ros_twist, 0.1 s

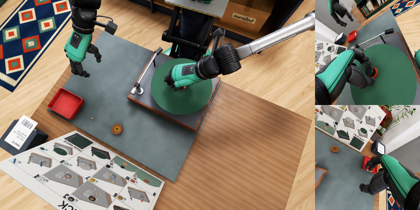R 556 -210 1035, 0 -1 -100, 97 -25 0, 49, tips 15 15 124, 24 79 125, 6 79 125, -10 40 66, -21 39 60. L 471 96 978, 1 -1 -100, -27 96 -1, 41, tips 15 -19 125, 24 -75 126, 6 -75 125, -10 -40 66, -22 -39 59. Base. Camera 745 163 1588, -25 -18 -95, -40 92 -6

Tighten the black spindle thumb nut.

right_twist: {linear: {x: 0.000, y: 0.000, z: 0.000}, angular: {x: 0.00, y: 0.00, z: 0.00}}
right_gripper: {position: 0.049}
right_thumb: {thumb_x: 0.000, thumb_y: 0.000, thumb_z: 0.000}
right_index: {index_x: 0.000, index_y: 0.000, index_z: 0.000}
right_middle: {middle_x: 0.000, middle_y: 0.000, middle_z: 0.000}
right_ring: {ring_x: 0.000, ring_y: 0.000, ring_z: 0.000}
right_little: {little_x: 0.000, little_y: 0.000, little_z: 0.000}
left_twist: {linear: {x: 0.000, y: 0.000, z: 0.000}, angular: {x: 0.00, y: 0.00, z: 0.00}}
left_gripper: {position: 0.041}
left_thumb: {thumb_x: 0.000, thumb_y: 0.000, thumb_z: 0.000}
left_index: {index_x: 0.000, index_y: 0.000, index_z: 0.000}
left_middle: {middle_x: 0.000, middle_y: 0.000, middle_z: 0.000}
left_ring: {ring_x: 0.000, ring_y: 0.000, ring_z: 0.000}
left_little: {little_x: 0.000, little_y: 0.000, little_z: 0.000}
cmd_vel: {linear: {x: 0.000, y: 0.000}, angular: {z: 0.00}}
